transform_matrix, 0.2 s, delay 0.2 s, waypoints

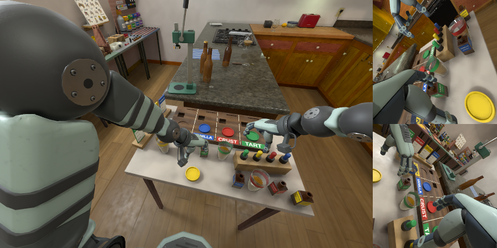R 479 -158 189, 0 0 -100, 77 64 0, 73, tips 12 -4 104, 20 82 105, 5 82 105, -9 34 55. L 431 46 109, 0 0 -100, -67 75 0, 74, tips 13 4 104, 20 -82 106, 5 -83 105, -9 -34 55. Base. Camera 132 17 579, 68 16 -71, 22 -98 0
right matrix: -0.641 0.768 0.001 0.479 0.768 0.641 0.004 -0.158 0.002 0.003 -1.000 0.189; gripper: 0.073; thumb: 0.012 -0.004 0.104; index: 0.020 0.082 0.105; middle: 0.005 0.082 0.105; ring: -0.009 0.034 0.055
left matrix: -0.746 -0.666 0.000 0.431 -0.666 0.746 0.002 0.046 -0.001 0.002 -1.000 0.109; gripper: 0.074; thumb: 0.013 0.004 0.104; index: 0.020 -0.082 0.106; middle: 0.005 -0.083 0.105; ring: -0.009 -0.034 0.055
base: 0.000 0.000 0.000

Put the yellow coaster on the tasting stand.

right matrix: -0.641 0.767 0.014 0.480 0.767 0.641 0.000 -0.157 -0.008 0.011 -1.000 0.188; thumb: 0.012 -0.002 0.104; index: 0.020 0.081 0.105; ring: -0.009 0.034 0.054
left matrix: -0.761 -0.648 -0.002 0.392 -0.648 0.761 0.002 0.048 0.000 0.003 -1.000 0.044; thumb: 0.013 0.003 0.104; middle: 0.005 -0.084 0.105
